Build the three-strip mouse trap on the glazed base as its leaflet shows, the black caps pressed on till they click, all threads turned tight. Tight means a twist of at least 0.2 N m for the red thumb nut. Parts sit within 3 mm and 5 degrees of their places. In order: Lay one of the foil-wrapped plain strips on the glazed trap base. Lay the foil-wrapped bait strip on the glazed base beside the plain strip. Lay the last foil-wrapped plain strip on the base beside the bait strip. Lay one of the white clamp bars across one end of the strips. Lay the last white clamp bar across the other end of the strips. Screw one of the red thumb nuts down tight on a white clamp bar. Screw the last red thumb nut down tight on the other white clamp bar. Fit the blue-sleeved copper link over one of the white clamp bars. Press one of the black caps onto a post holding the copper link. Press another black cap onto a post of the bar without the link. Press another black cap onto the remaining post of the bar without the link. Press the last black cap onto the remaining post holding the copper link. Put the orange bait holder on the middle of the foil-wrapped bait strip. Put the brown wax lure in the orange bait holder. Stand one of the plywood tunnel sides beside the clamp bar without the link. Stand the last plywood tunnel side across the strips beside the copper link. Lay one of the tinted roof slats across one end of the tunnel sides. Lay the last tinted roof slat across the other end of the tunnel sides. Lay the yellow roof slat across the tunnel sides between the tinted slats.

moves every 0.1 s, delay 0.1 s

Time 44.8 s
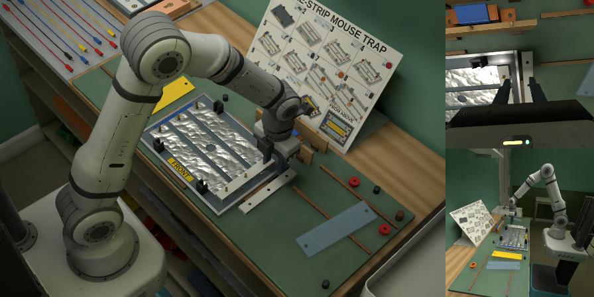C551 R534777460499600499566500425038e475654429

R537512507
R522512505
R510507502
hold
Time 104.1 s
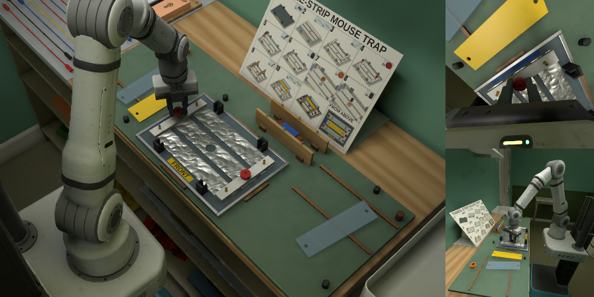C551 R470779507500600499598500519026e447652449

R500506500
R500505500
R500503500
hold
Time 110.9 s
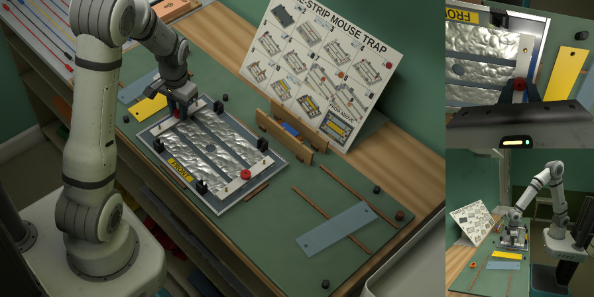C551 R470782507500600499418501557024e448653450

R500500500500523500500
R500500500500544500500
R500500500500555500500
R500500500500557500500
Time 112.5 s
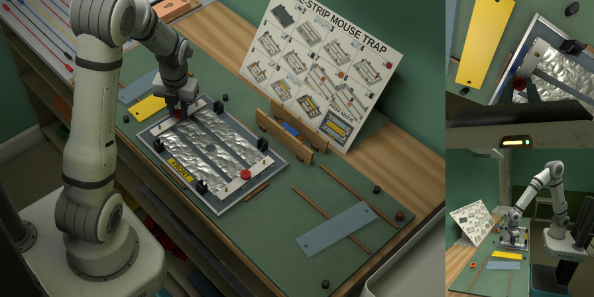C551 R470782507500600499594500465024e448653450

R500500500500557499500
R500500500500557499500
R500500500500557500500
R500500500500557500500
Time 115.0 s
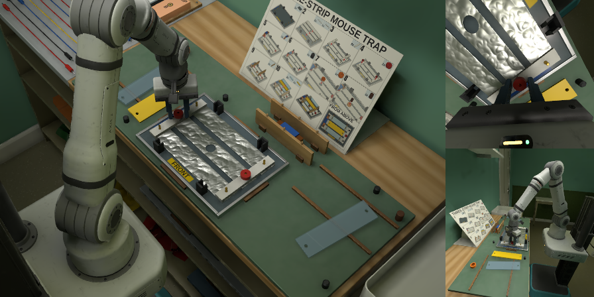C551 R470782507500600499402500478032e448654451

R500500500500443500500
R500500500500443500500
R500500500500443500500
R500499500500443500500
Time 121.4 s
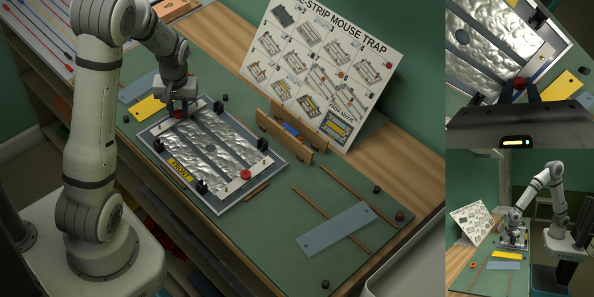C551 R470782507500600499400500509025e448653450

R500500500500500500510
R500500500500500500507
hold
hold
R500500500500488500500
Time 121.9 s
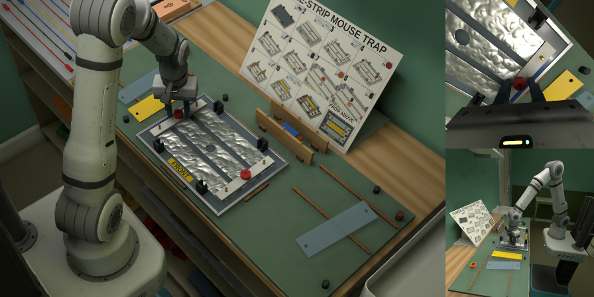C551 R470782507500600499400500509035e448653450

R500500500500466500500
R500499500500450500500
R500499500500444500500
R500500500500443500500
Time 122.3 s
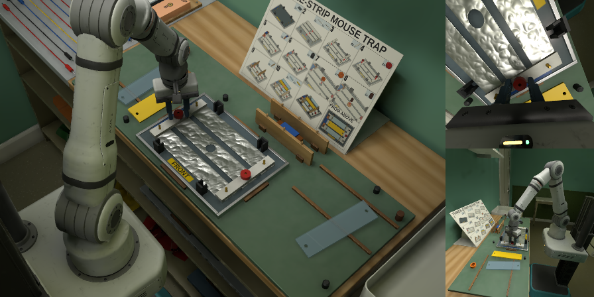C551 R470782507500600499405500469032e448653450

R500500500500443500500
R500500499500443500500
R500500499500443500500
R500500500500443500500
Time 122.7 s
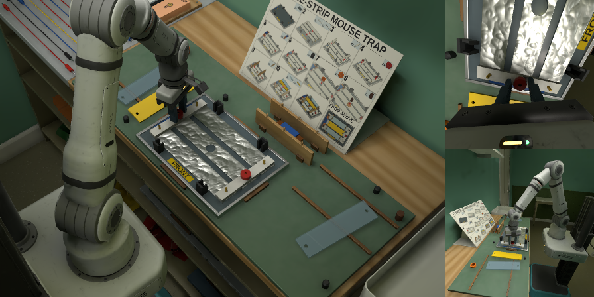C551 R470782507500600500459500409032e448653450

R500500500500443500500
R500500500500443500500
R500500500500443500500
R500500500499443500500
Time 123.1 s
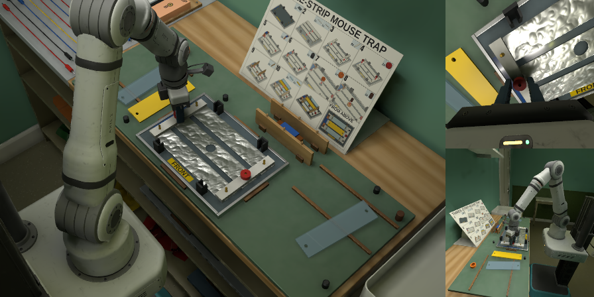C551 R470782507500600500539500408032e448653450

R500499500499443500500
R500499500500443500500
R500500500500444500500
R500500500500444500500
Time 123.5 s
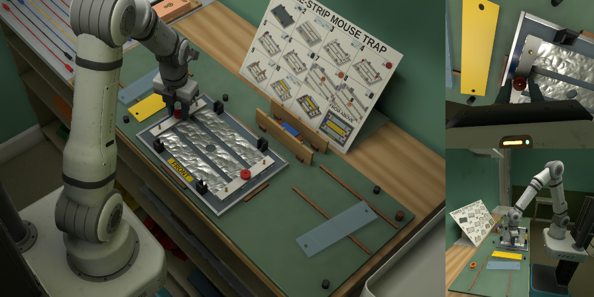C551 R470782507500600499594500466032e448653450

R499500500500443500500
R500499500500443500500
R500500499500443500500
R500500500500443500500
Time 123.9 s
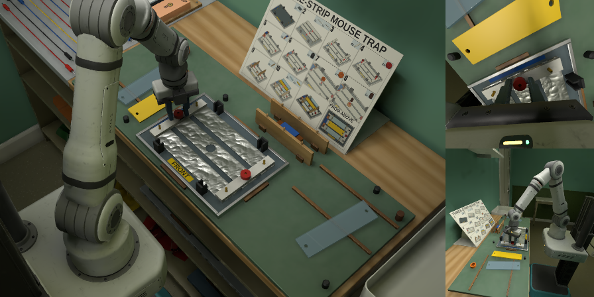C551 R470782507500600499589500545032e448653450

R500500500500443500500
R500500500500443500500
R500500500500443500500
R500500500500443500500
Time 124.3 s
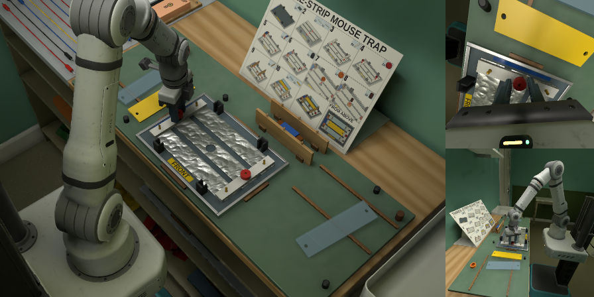C551 R470782507500600499528501596032e448653450

R500499500500443500500
R500500500500443500500
R500500500500443500500
R500500500500456500500
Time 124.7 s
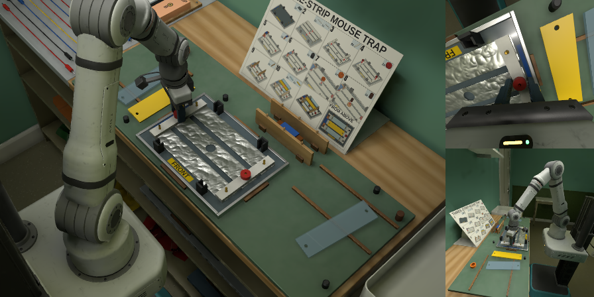C551 R470782507500600499448501586032e448653451

R500499500500478500500
R500499500500494500500
hold
R500500500500500500480
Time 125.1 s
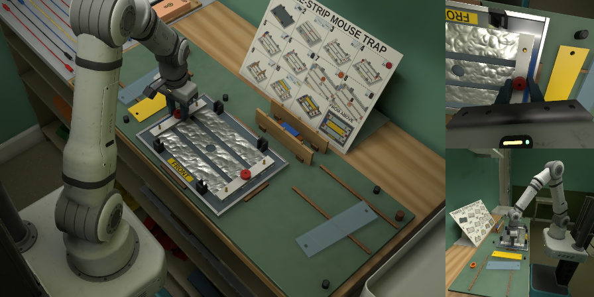C551 R470782507500600499419501558032e448653451

hold
hold
hold
hold
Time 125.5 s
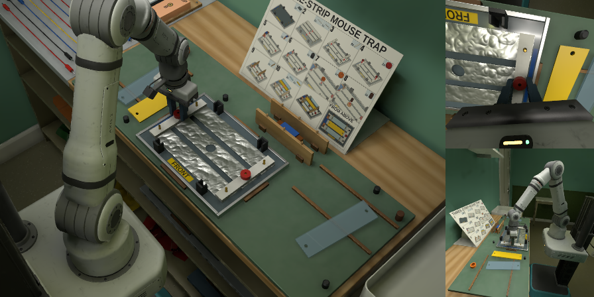C551 R470782507500600499419501558026e448653451

hold
R500500500500512500500
R500500500500534500500
R500500500500551500500
R500500500500556500500
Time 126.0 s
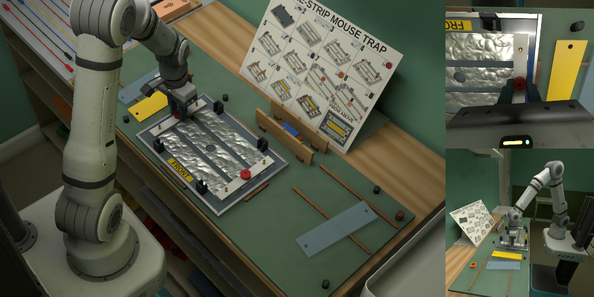C551 R470782507500600499433501574026e448653451

R500500500500557500500
R499500500500557499500
R499500500500557499500
R499500500500557500500
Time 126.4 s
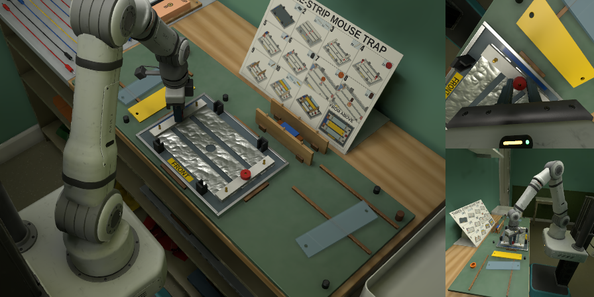C551 R470782507500600499508501600026e448653451

R499500500501557500500
R499500500501557500500
R500500500501557500500
R500500500500557500500
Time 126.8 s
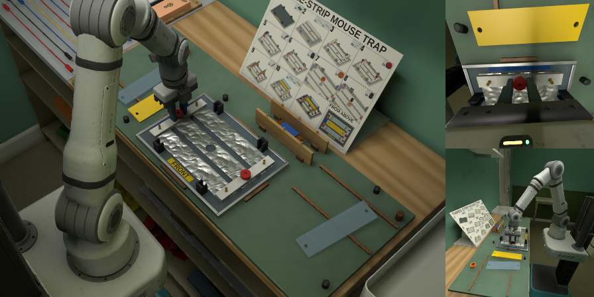C551 R470782507500600499579500562026e448653450

R500500501500557500500
R500500501500557500500
R500500501500557500500
R500500501500557500500
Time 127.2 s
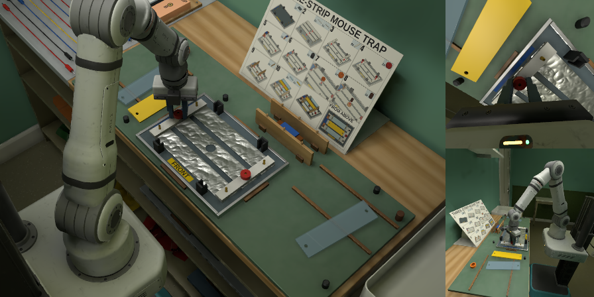C551 R470782507500600499599500484026e448653451

R500500501500557499500
R500500500500557499500
R500500500500557500500
R500500500501557500500
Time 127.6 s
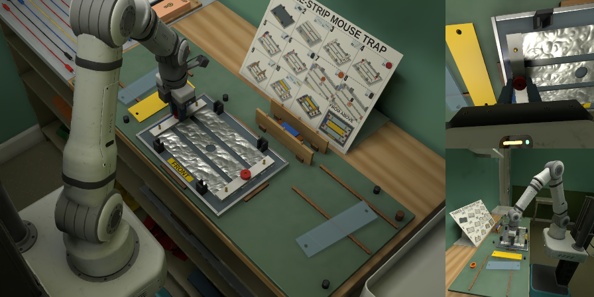C551 R470782507500600499556499417026e448653451

R500500500501557500500
R500501500500557500500
R501501500500557500500
R501501500500557500500
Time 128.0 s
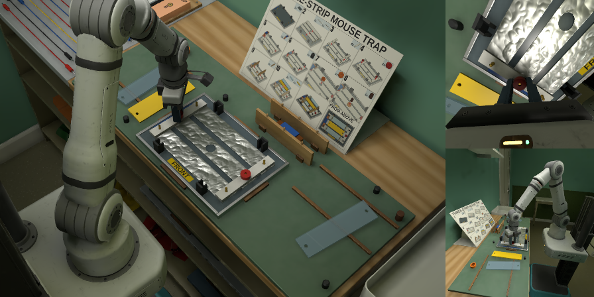C551 R470782507500600499477499403026e448653451

R500501500500557500500
R500501500500557499500
R500501500500557499500
R500501500500557500500
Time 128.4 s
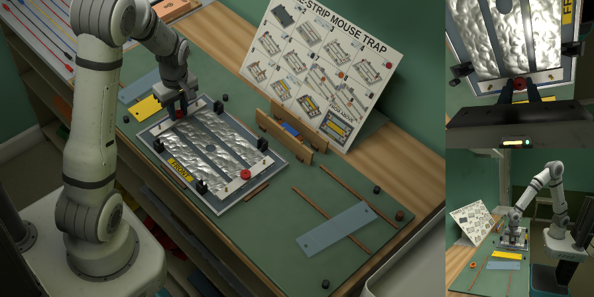C551 R470782507500600499413500451026e448654451

R500501500501545500500
R500501500501523500500
R500501500500507500500
hold
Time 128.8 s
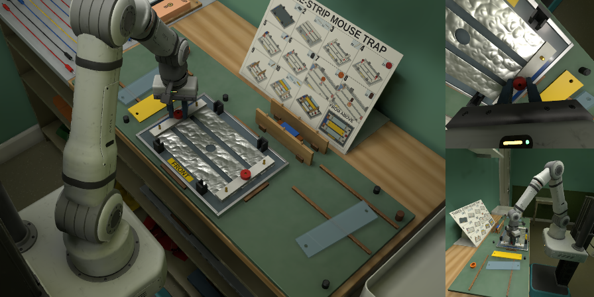C551 R470782507500600500400500509026e448654451

hold
R500500499500499500510
R500500499500499500507
hold
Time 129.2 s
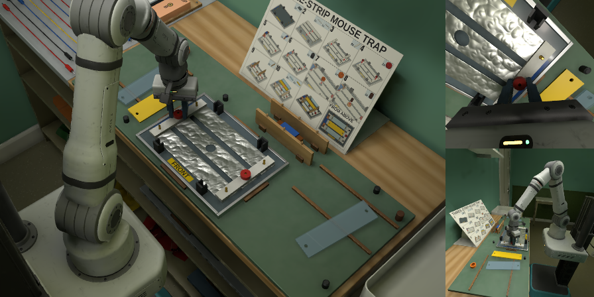C551 R470782507500600499401500510029e448654451

R500500500
R500500501500488500500
R500500500500466500500
R500500500500449500500
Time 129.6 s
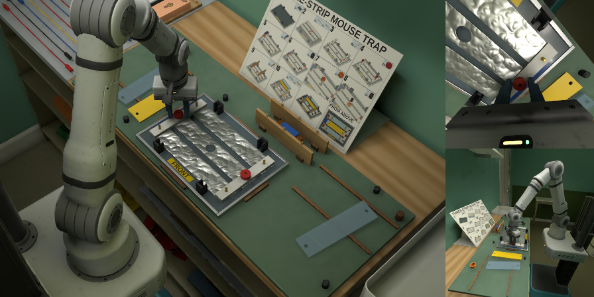C551 R470782507500600499400500498033e448654451

R500500500500444500500
R500500500500443500500
R500500500500443500500
R500500500500443500500
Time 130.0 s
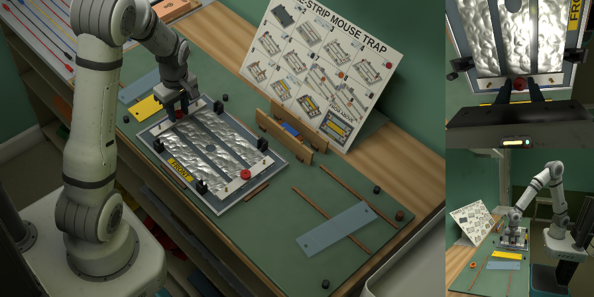C551 R470782507500600499433500426033e448654451

R500500500500443500500
R500500500500443500500
R500499500500443500500
R500499500499443500500
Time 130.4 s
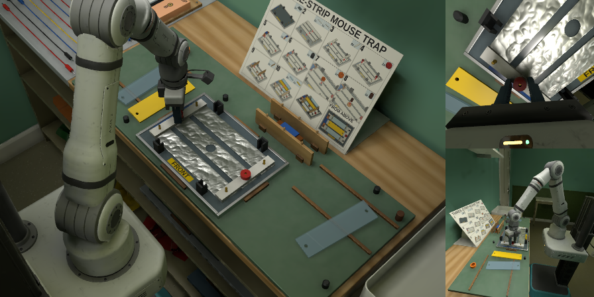C551 R470782507500600500508500400033e448654451

R500500500499443500500
R500500500500443500500
R500500500500443500500
R500500499500443500500
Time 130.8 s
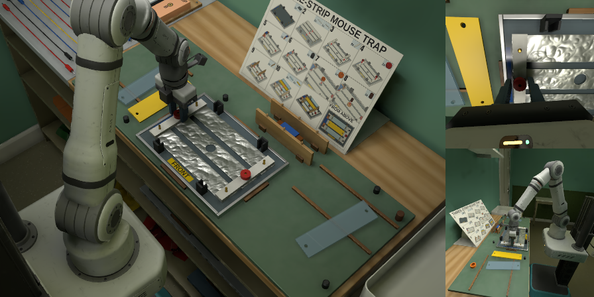C551 R470782507500600500579500438033e448654451

R500500500500443500500
R500500500500443500500
R500499500500443500500
R499500500499443500500
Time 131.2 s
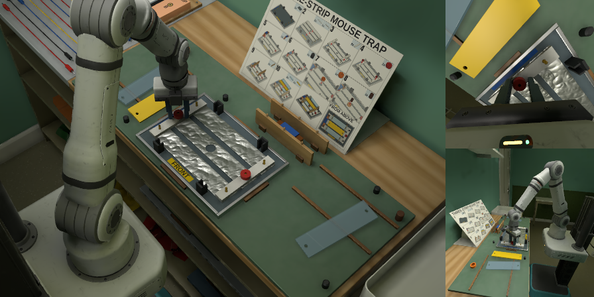C551 R470782507500600500599500516033e448654451

R500500500500443500500
R500500500500443500500
R500499500500443500500
R500500500500443500500
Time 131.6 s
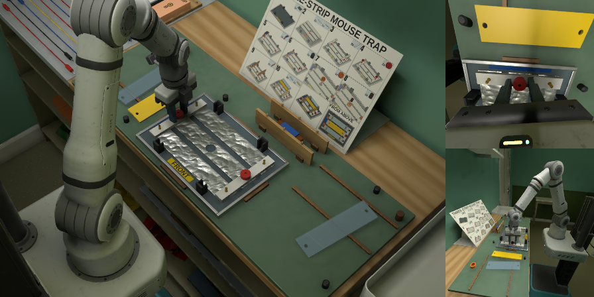C551 R470782507500600499556501583033e448654451

R500500500500443500500
R500500499500443500500
R500499500500443500500
R500500500500443500500
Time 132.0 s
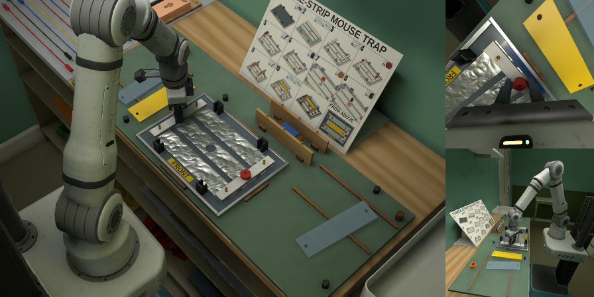C551 R470782507500600499477501597033e448654451

R500500500500443500500
R500500500500455500500
R500499500500477500500
R500500500500493500500
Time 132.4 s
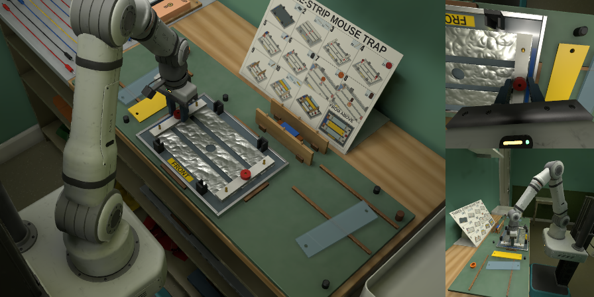C551 R470782507500600499419501559033e448654451

hold
R500500500500500500480
hold
hold
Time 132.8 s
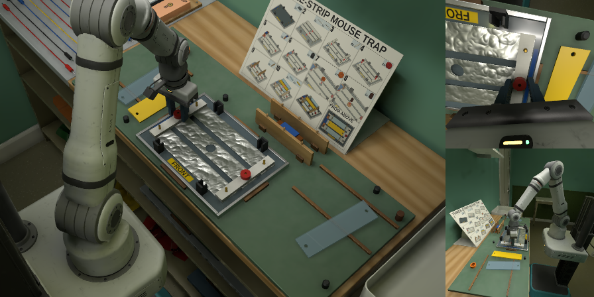C551 R470782507500600499418501557030e448654451

hold
hold
hold
R500500500500512500500
R500500500500533500500
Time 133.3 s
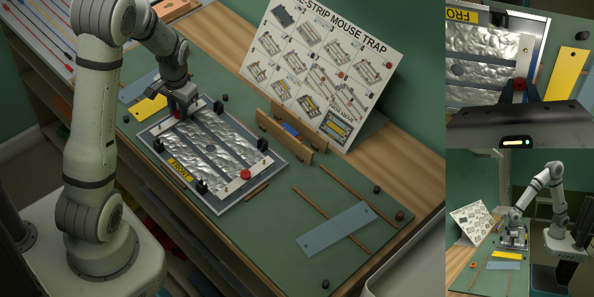C551 R470782507500600499418501557024e448654451

R500500500500548500500
R500500500500552500500
R500500500500553500500
R500500500500554500500
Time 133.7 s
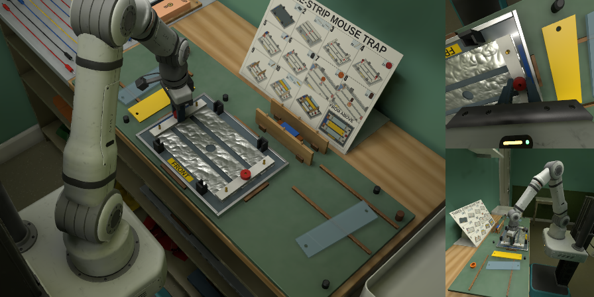C551 R470782507500600499463501593024e448654451

R500500500500554499500
R500500500500553499500
R500500500500553500500
R500500500500553500500
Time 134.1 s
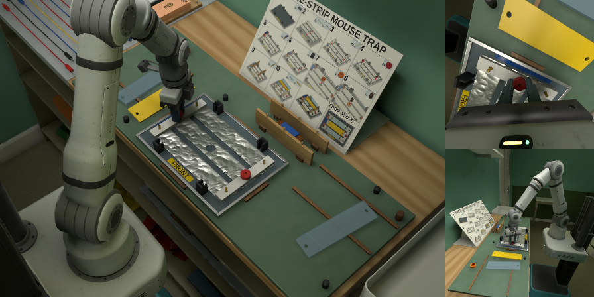C551 R470782507500600499539501592024e448654451

R500500500500554500500
R500500500500554500500
R500500500500554499500
R500500500500553499500
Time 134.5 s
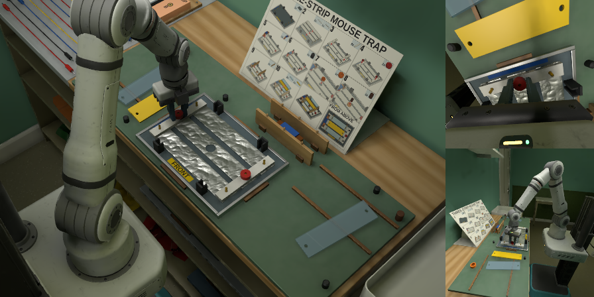C551 R470782507499600499592501539024e448654451

R500500500500553499500
R500500500500553499500
R500500500500554499500
R500500500500554499500
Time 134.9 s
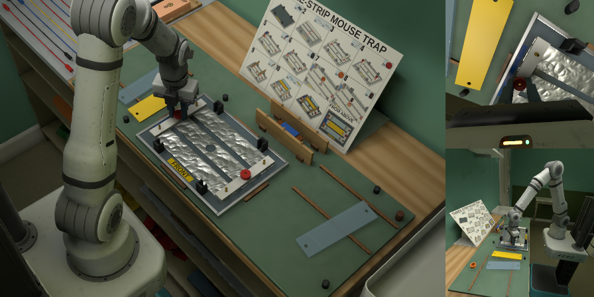C551 R470782507500600499593500464024e448654451

R500500500500553499500
R500500500500553499500
R500500500500554500500
R500500500500554500500
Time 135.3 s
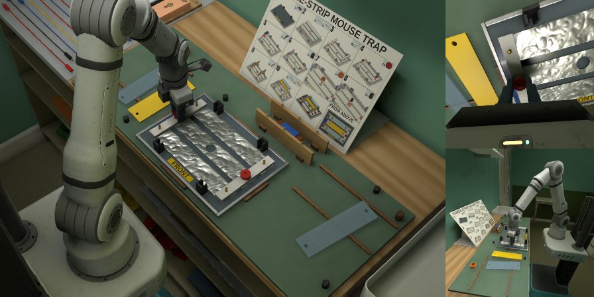C551 R470782507500600499542499409024e448654451

R500500500500553500500
R500500500500553500500
R500500500500548499500
R500500500500538499500
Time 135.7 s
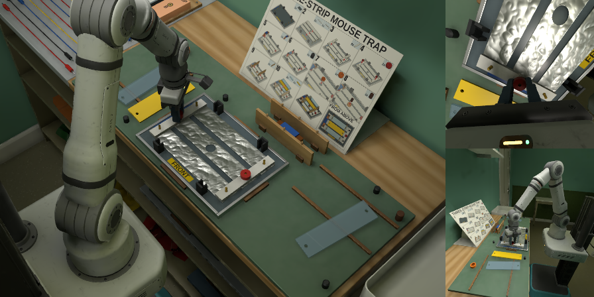C551 R470782507500600499467499406024e448654451

R500500500500530500500
R500500500501528500500
R500500500500522500500
R500500500500512500500
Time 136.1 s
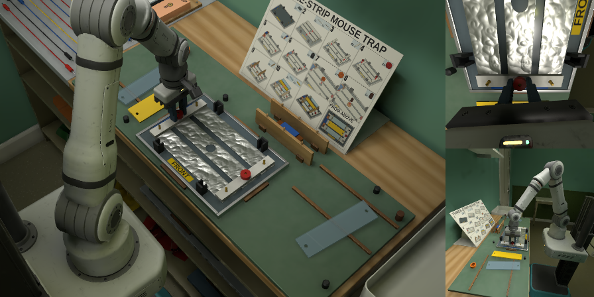C551 R470782507500600499427500431024e448654451

hold
hold
R500500500500502500515
hold
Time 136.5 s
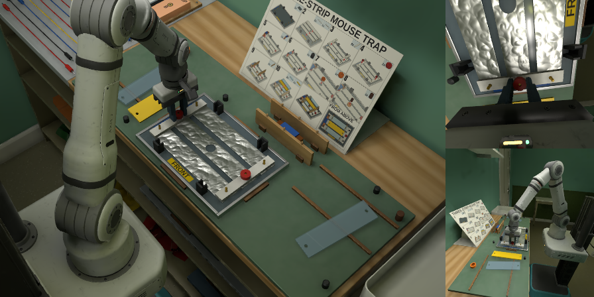C551 R470782507500600499421500439024e448654451

hold
hold
hold
hold
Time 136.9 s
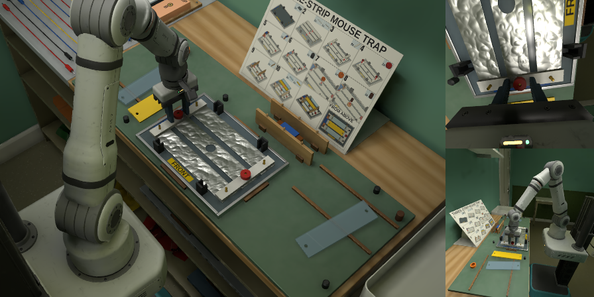C551 R470782507500600499420500440039e448654451

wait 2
R501490500500499500500
R503481499500497500500
R515477497500490500500
R528480495500483500540
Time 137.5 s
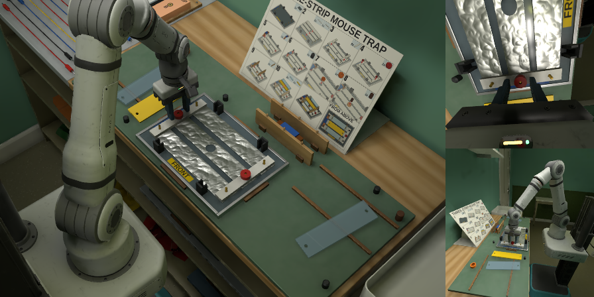C551 R470779507500600499421500438039e447652448

R539487494500477500540
R543493493500473500540
R544496493500472500540
R545498493500472500540
